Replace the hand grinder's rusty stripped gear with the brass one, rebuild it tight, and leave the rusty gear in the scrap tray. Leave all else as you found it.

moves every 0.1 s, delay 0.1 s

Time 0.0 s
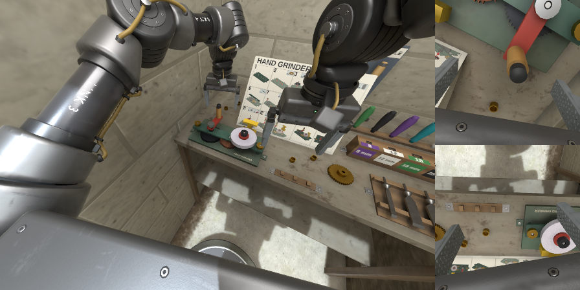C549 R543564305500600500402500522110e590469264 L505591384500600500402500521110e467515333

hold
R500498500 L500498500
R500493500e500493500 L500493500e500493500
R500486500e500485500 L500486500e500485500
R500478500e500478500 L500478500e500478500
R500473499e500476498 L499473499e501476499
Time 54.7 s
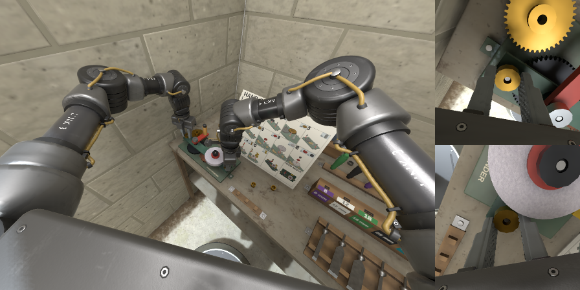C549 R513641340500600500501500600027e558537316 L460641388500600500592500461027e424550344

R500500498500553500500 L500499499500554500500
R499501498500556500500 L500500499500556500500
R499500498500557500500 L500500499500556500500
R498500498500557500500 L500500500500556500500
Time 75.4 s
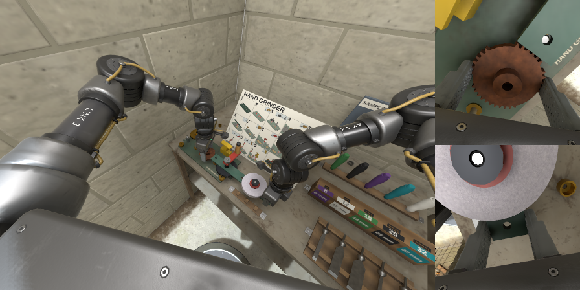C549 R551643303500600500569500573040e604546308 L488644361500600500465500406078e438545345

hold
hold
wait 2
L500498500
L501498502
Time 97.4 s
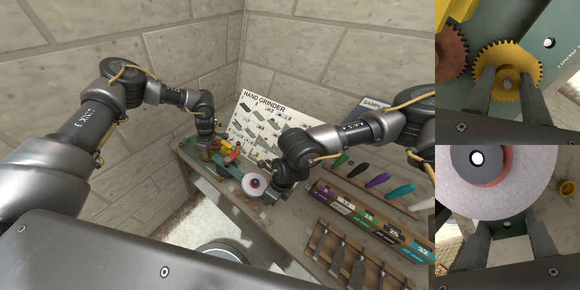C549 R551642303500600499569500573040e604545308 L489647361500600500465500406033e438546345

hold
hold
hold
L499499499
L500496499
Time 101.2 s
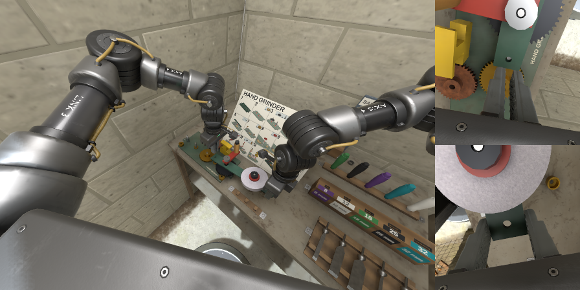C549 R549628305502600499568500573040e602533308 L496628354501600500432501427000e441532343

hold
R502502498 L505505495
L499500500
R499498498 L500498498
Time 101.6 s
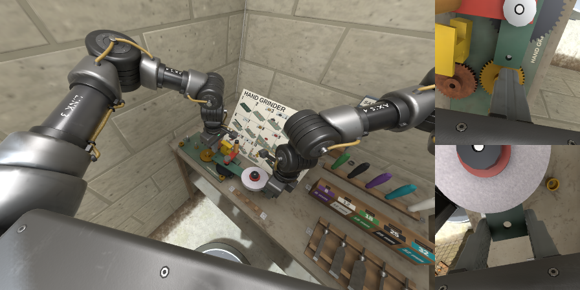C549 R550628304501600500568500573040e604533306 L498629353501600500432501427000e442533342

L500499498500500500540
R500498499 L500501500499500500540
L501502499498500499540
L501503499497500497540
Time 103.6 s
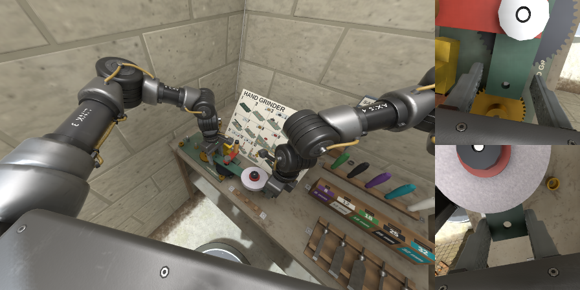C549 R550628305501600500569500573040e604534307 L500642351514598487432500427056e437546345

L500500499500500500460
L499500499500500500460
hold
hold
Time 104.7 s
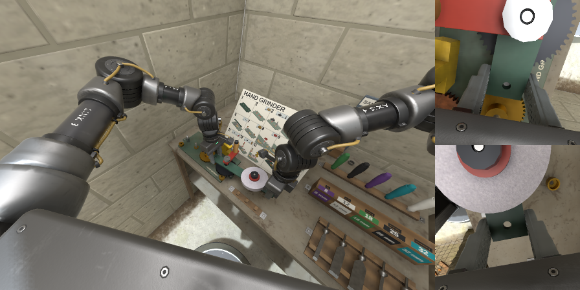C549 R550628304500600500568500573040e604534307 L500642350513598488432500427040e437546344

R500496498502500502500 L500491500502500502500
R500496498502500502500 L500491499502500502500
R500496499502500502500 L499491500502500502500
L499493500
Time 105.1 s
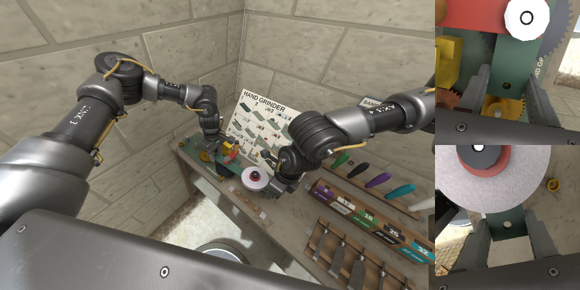C549 R550628304497600503568500573040e606534306 L500639351510599490432500427040e439543344

R500497499501500501500 L500495500501500501500
hold
L500496499
hold
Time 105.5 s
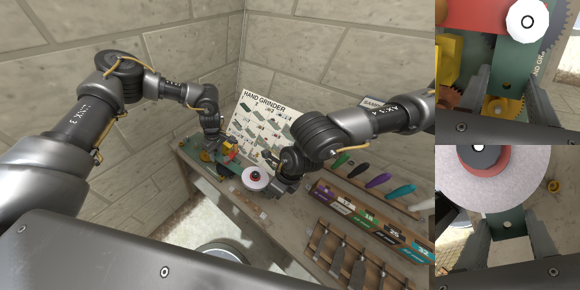C549 R550628304496600503568500573040e607534305 L500638351509599491432499427040e439542344

hold
hold
hold
R500496498
R500496497
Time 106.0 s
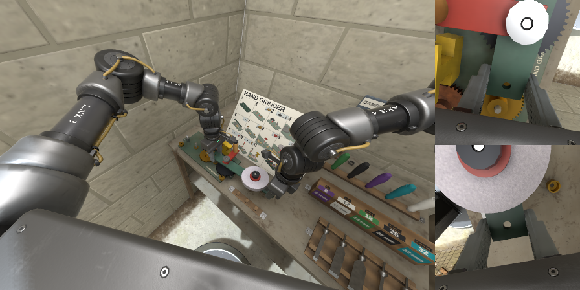C549 R550628304496600503568500573040e607534305 L500638351509599491432499427040e439542344

hold
hold
hold
L500495499
R501496498502500501500 L500494499502499501500
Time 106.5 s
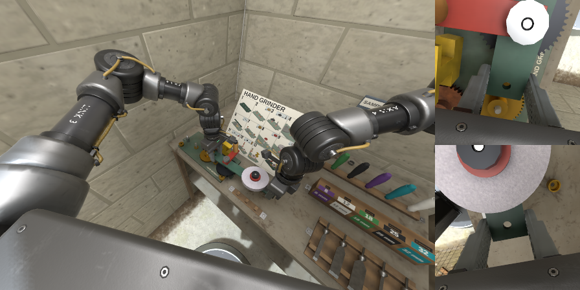C549 R550628304496600503569500573040e607534305 L500638351509599491432500427040e439542344

R501496498503500502500 L500490500503500502500
R501495498503500502500 L500487500503500502500
R502495498503500503500 L500485500504500503500
R502495498503500503500 L500485499504499503500
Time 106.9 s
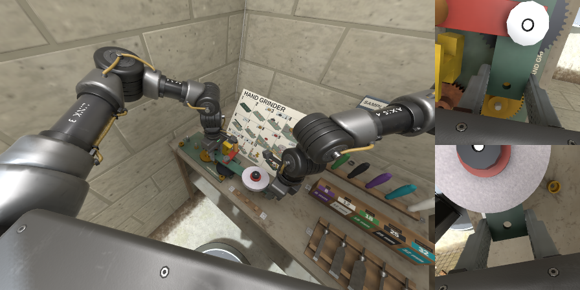C549 R550628304494600506569500573040e609534304 L500636351507599493432500427040e441540344

R501495498504500503500 L500482500504500503500
R501495498503500503500 L500482500504500502500
R500494498503500503500 L499481500504500503500
R498494499503500503500 L498482500503500503500
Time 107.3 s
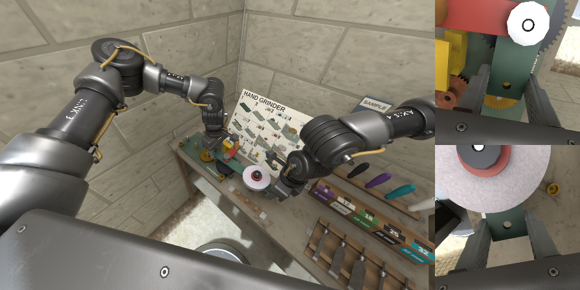C549 R550627304490599510568499573040e612535302 L500631351503600497432500427040e443536343

R490495507 L489484509503500502500
R480496516501500501500 L480489517502500501500
R470497525e473498514 L469493527
R464497530e466498516 L464495532
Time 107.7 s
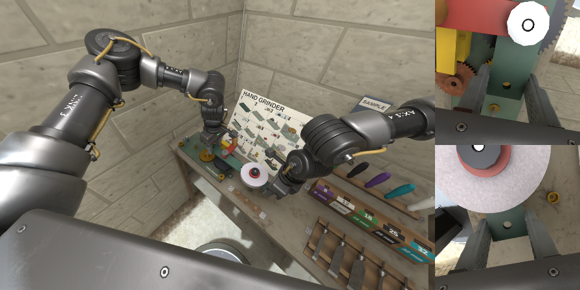C549 R546626307487598514569499573040e611536304 L496627354499600501432500427040e441532343

R462498533e463498516 L462496534
R464498532501500500500e464499514 L463496533
R465497531 L464495532
R465496531 L464495532501498500500
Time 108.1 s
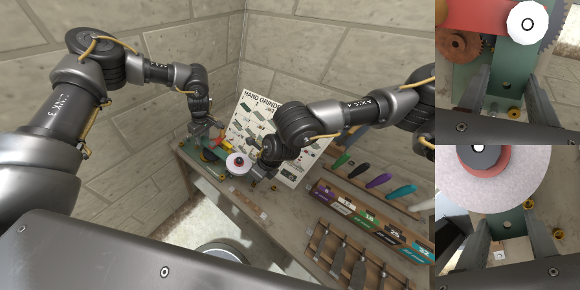C549 R533626320487598512569500573040e598535309 L482627367500600500431500427040e432532342

R465497530 L464496531
R466499529 L465498530
R472501524 L471501526
R478504519 L478504520
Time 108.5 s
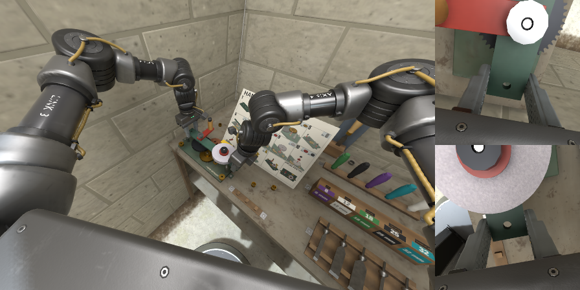C549 R519627333487598513568500573040e584537313 L468627380501600500431501427040e426532342

R486506512 L485506513
R491507507 L490506509
R495505503 L495504504
R498502500 L498502501
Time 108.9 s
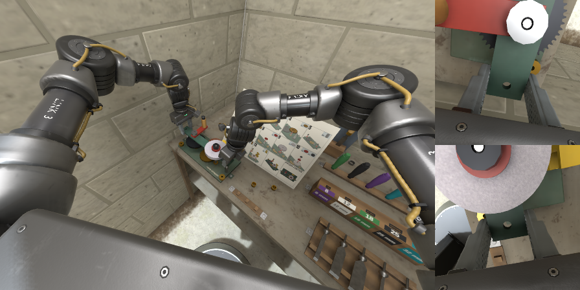C549 R512630339487598513569499573040e576540315 L461631386501600500431501427040e425535342

R500499498 L500499499
hold
hold
hold
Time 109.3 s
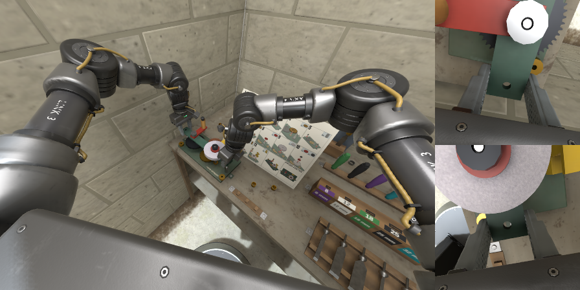C549 R511632340487598513569499573040e575542315 L461633387501600500431501427040e425537342

L500496499
R501496498 L500497499
R501497497 L501498499
R501498497 L501500499
R501499497 L501501499
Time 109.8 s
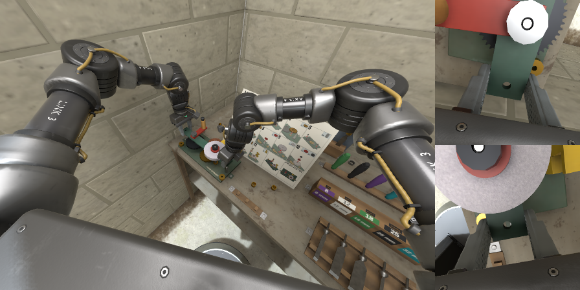C549 R511633340487598513569499573040e575542315 L461633387501600500431501427040e425537342

R501501497 L500503498
R500503497 L499505498
R500503498 L499505499
R500501498 L500503500
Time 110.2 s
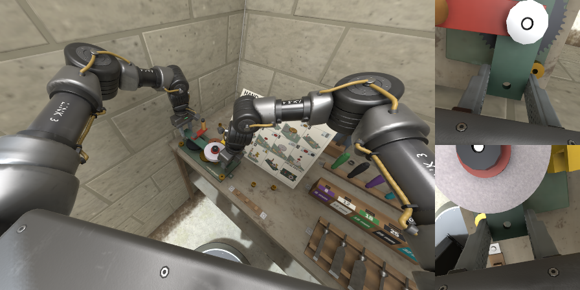C549 R511635340487598513569499573040e575543316 L461635387501600500431501427040e425539343

R501501498 L500502499
R501502498 L500502499
R501502498 L500502499
R500502498 L500502499
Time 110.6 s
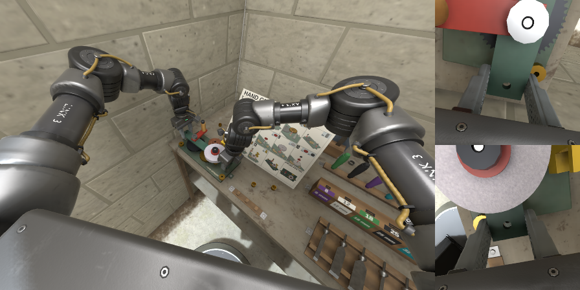C549 R511637340487598513569499573040e575545316 L461638387501600500432501427040e425540343

R500501498 L500502499
R501502497 L501502499
R501502498 L501502499
R501502498 L500502499
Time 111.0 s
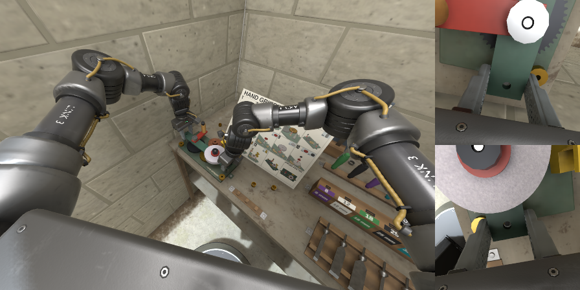C549 R511640340487598513569499573040e574547316 L461641387501600500431501427040e426542343

R500502498 L500502499
R500502497 L500502499
R500502497 L500503499
R501503498 L500505499
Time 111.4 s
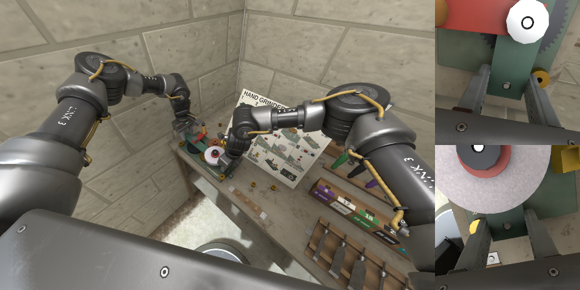C549 R511642340487598514569499573040e574549316 L461642387501600501431501427040e426543344

R501504498 L500506499
R501504498 L500506499
R501503498 L500505499
R500501498
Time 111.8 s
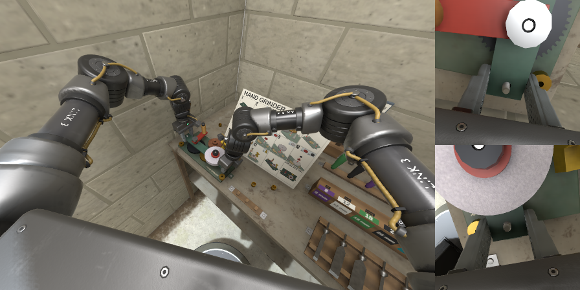C549 R511644340487598513569499573040e574550316 L461645387501600501431501427040e426545344

R500500498 L500501500
hold
hold
R500497499 L500496500500500500500
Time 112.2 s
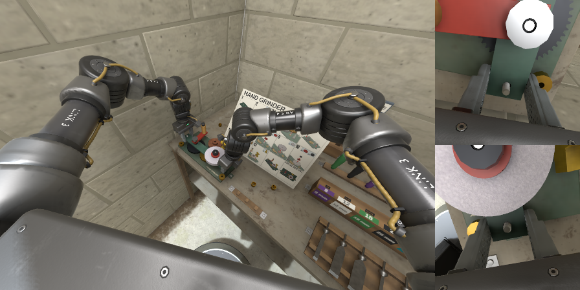C549 R511644340487598513569499573040e574551317 L461645387501600501431501427040e427545344

hold
hold
L500499498500499500500
hold
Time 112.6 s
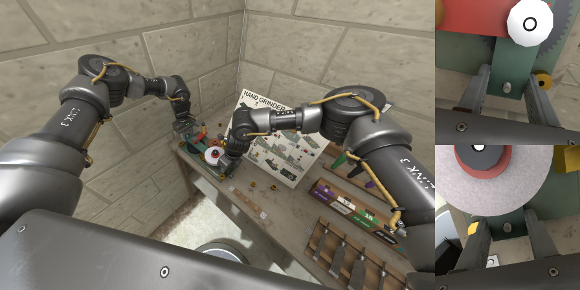C549 R511644340487598514569499572040e574550317 L461644388501600501431501428040e426545344

R501502499500500500512 L500503499500500500512
hold
hold
hold
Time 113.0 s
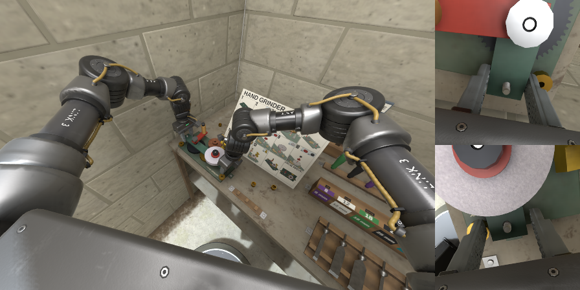C549 R511644340487598514569499572052e574551317 L461645388501600501431501427048e426545344

L501500499
hold
R500499500 L501499499
R500494499 L500495500500499501500
R500487499500499500500 L500488500501498501500
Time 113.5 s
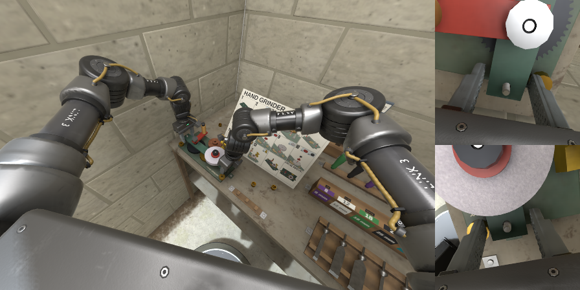C549 R511644340487598514569499572052e574551317 L461645387501600501431501427052e427545344

R500477498500497500500 L500477499501497501500
R500472498500493499486 L498471498500492500486
R497476495500484498500 L497475497499481500500
R495485493499474496500 L495485496499469500500
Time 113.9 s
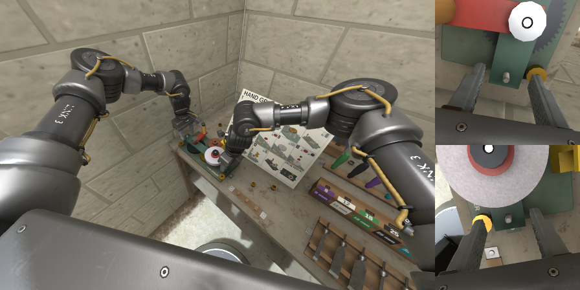C549 R511637340487598513566499575048e575545316 L461637387500600502435501424052e425540343

R494495491499465495500 L493494496500459500500
R494500491499460494500 L492500495500452500500
R493502490500457494500 L492502494499450500500
R493501490500457494500 L492502494499450500500
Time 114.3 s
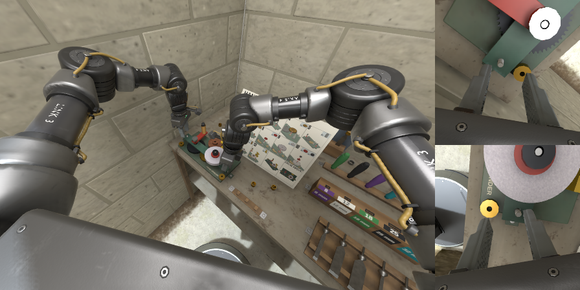C549 R509633336489599507528496596038e571540316 L458634386499600501481501402038e421541343

R494502489499457495500 L492501495500450500500e489505498
R495502490499458494500 L492502494500450500500e491501498
R495502491500460495500 L493502495500452500500e491501498
R495501492500463495500 L494502495499456500500e492498498
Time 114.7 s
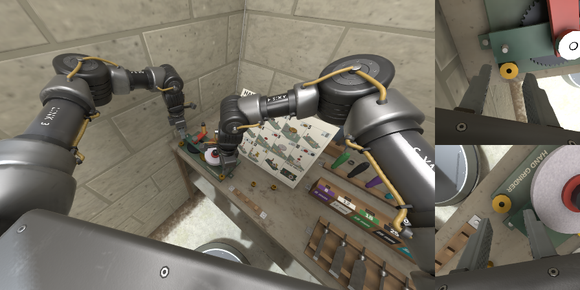C549 R507634332494600501470497595038e563536316 L455634384499600500547500412038e417543342

R496501493499472496500 L495502496499467500500
R498500496500482497500 L497500497500478500500
R500500498500491499500
L500500499500497500500
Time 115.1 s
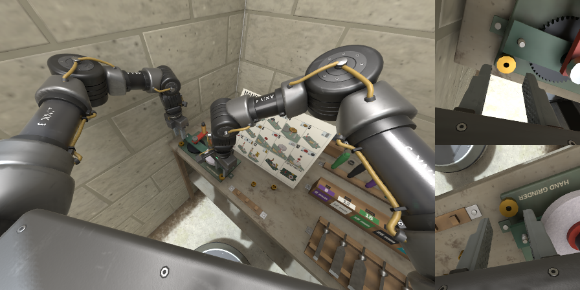C549 R505634330500600500435500576038e556532315 L453635382500600499583499444038e415543342

hold
hold
hold
hold
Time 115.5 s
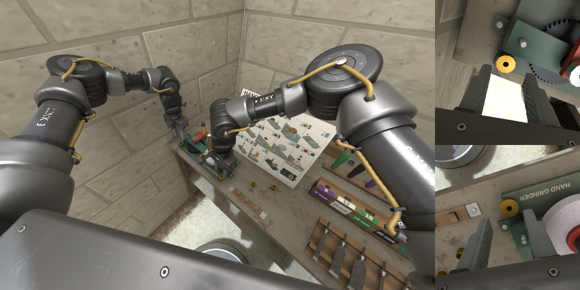C549 R505634330500600500433500574038e556532315 L453635382500600499584499446038e414543342

hold
R500500501
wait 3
R503508502 L498507498501500500500
R505517505500501500500 L497515496
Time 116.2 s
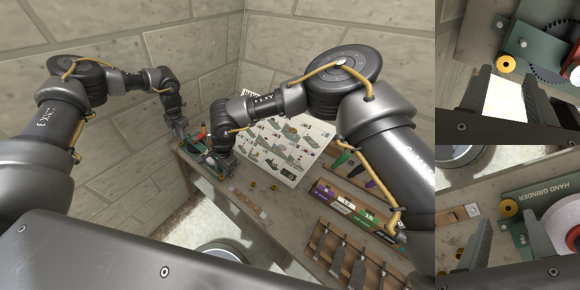C549 R505634330500600500433500574038e555532315 L453635382500600499584499446038e414543342

R505526505 L497525496
R502529503 L499528499
R501525501e500523503 L499525499
R500518500501500500500e501521502 L500517499
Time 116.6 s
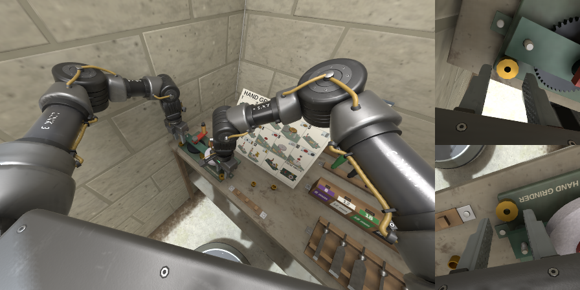C549 R507643332500600499433500575038e555539316 L452643381500600499584500446038e413549342

R500510499 L500510499501500500500
R500506499 L500506499
L500502500
R500501500
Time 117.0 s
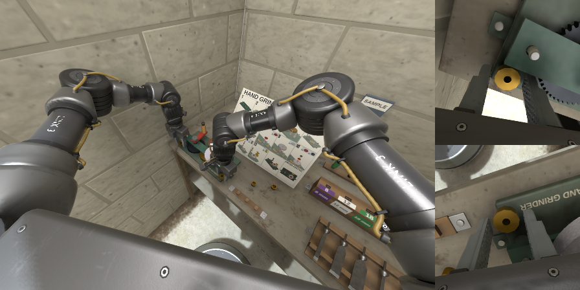C549 R507648332500600500433500575038e556544316 L452648381500600500584500446038e413552342

hold
R500500500500500500462 L500500500500500500462
hold
hold
hold
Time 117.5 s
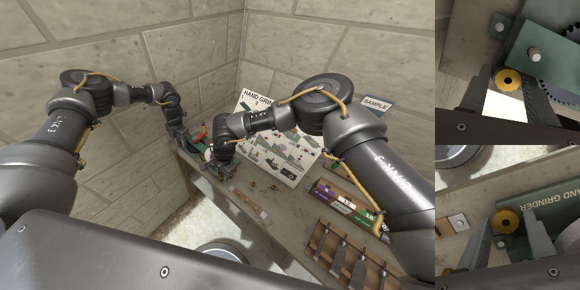C549 R507648332500600500433500575038e555545316 L452648381500600500584500446037e414552342

hold
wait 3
R500494500 L501494500
R500487500 L501486500
R501474500 L500473500
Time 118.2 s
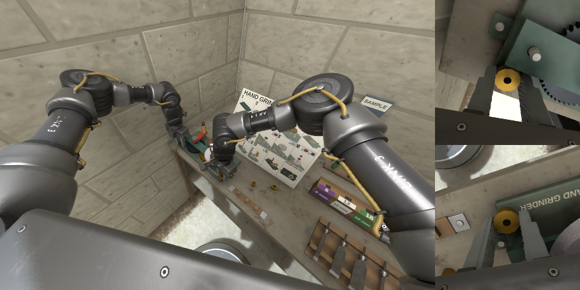C549 R507648332500600500433500575028e556544316 L452648381500600500584500446027e414551342

R501465500500502500500 L500465500
R503465503500509500500 L504465503500497500500
R505473507500518500500 L508473506500494500500
R510485513499530500500 L514485511500491500500
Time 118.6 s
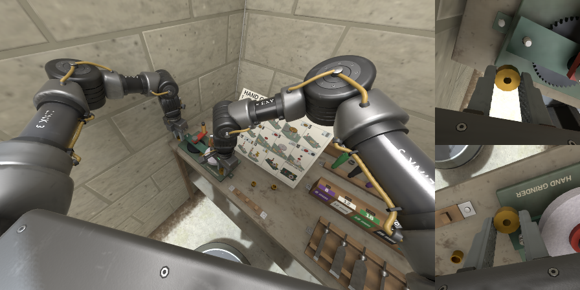C549 R507636332500600501437500577028e558536316 L452636381500600500585500447027e412545341

R512495517499538500500 L517495515500489500500
R512502517500539500500 L517502515499488500500
R510504514500533500500 L514504513500490500500
R506506508500521500500 L508505508501494500500
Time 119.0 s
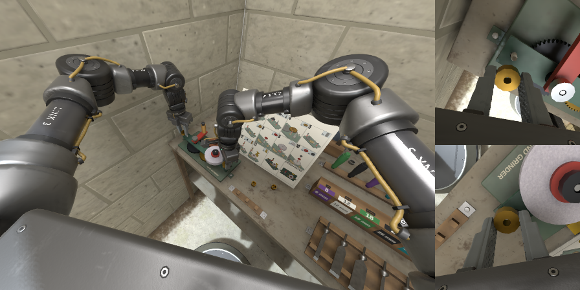C549 R511633338500600500478500598028e562537316 L458633386500600500591500459027e420544343

R502507503 L503506503
hold
L499502499500500500500
hold
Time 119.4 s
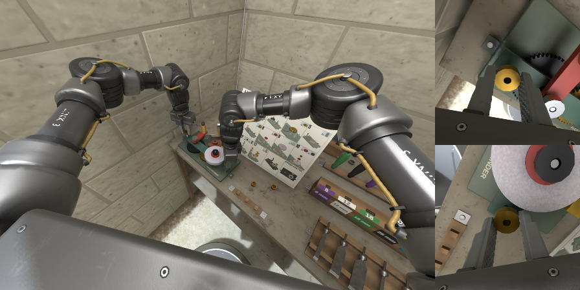C549 R513635340500600500497500600028e563540316 L460635388500600500593500464027e423546344

hold
hold
R500501499 L500500500
R499502499 L500502500
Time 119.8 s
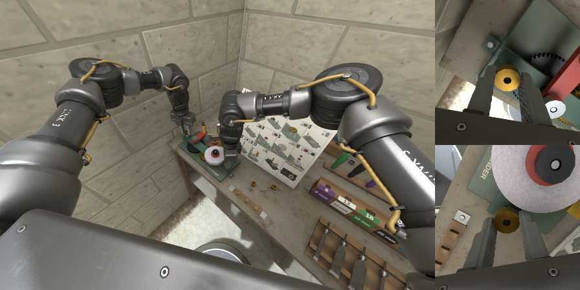C549 R513635340500600500496500600028e563540316 L460635388500600500593500464027e423546344

R499504499 L501504500
R500505499 L501505500
R501506500 L501506500
R501505500 L500506500
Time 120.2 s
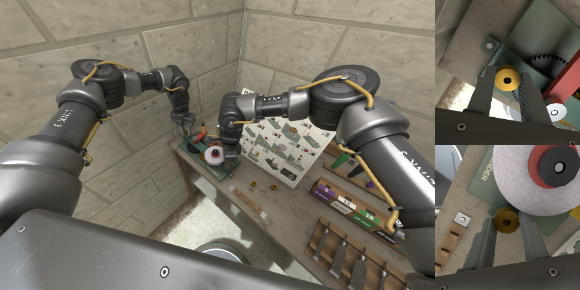C549 R512636340500600500496500600028e562541316 L460636388500600500593500464027e424547344

R500505500 L500506500
R500505499 L500504500
L500503500
R500502499
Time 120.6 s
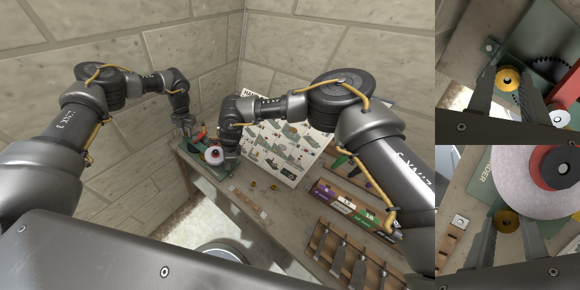C549 R512639340500600500496500600028e562542317 L460639388500600500593500464027e424548344

hold
hold
R500502499500522500500 L500501500500521500500e502493500
R500502498500543500500 L500502500500543500500
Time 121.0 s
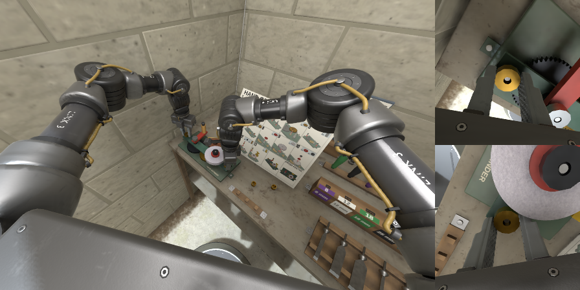C549 R512639340500600500498500600028e562542317 L460639389500600500593500463027e424548344

R500502497500555500500 L500502500500555500500
R499502497500556500500e501506500 L500502500500556500500
R499502497500557500500 L500502500500556500500
R498502497500557500500e499500500 L500502500500557500500
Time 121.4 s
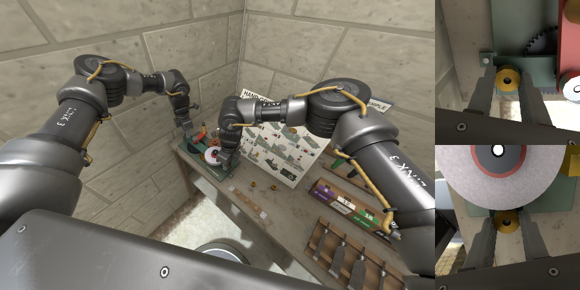C549 R512639340500600500565500576028e564547317 L460639389500600500545500411027e425544344

R498502498499557500500e497498500 L500502500500557501500e502495500
R498502498499553500500e495498500 L500502500500553501500e500500500
R498502498499538500500 L500502500500537500500
R499502498499515500510 L500502500500515500510
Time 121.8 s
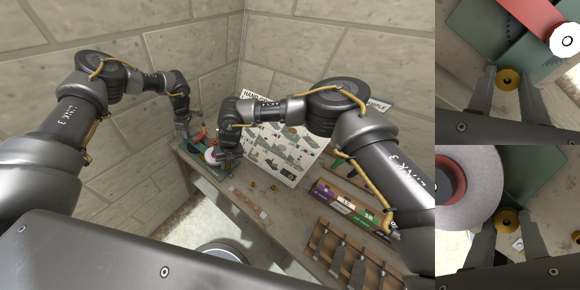C549 R512640339500600501599500513028e563546317 L460640388500600500474500403027e427542344

R500502499499485500505 L500502500500485500506
R501502499499461500500 L500502500500461500500
R502500501500447500500 L500500500500447500500
R502499501500444500500 L500499500500444500500
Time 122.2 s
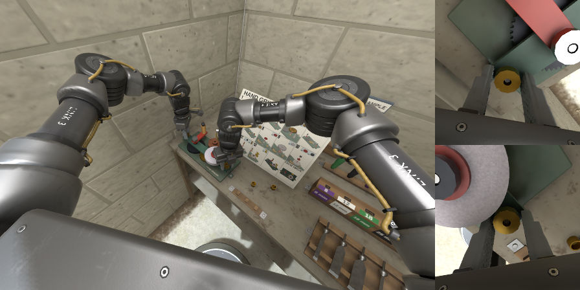C549 R512640339500600500592500539033e562545317 L460640388500600500500500400033e426544344

R502498501500444500500 L500499500500443500500
R502498502500445500500e494483498 L500500499500444500500
R501499503500444501500 L500500500500444500500e497505501
R500500502500447501500e497492499 L500500500500447500500
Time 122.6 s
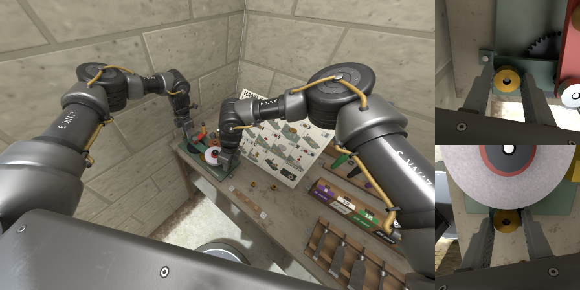C549 R512640340500600500540500592033e560540316 L460640388500600500569500428033e425549344

R500500502500463500500 L500499500500462500500
R501500500500485500467 L500499500500485500467
R501500499500515500500 L500500499500516500500e501492500
R500499498500540500500 L500500499500540500500
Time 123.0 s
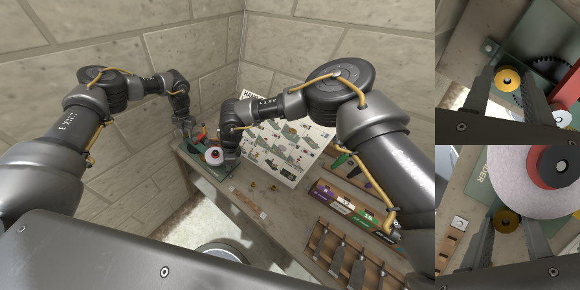C549 R513640340500600500501500600029e559538316 L460640388500600500592500461031e424550344

R499500498500554500500 L500500500500553500500
R499500499500557500500 L501500500500556500500
R498500499500557500500 L501500500500557500500
R498500499500556500500 L501500500500556500500
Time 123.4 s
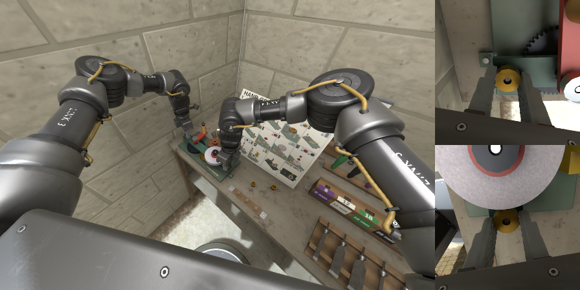C549 R512640339500600500566500575028e562542317 L460640388500600500545500411026e426545344

R498500500500556500500 L501500500500556500500e502495500
R498500500500553500500e499503500 L501500500500553500500
R498500501500536500500 L500500500500537500500
R499500501500515500510 L500500500500515500510
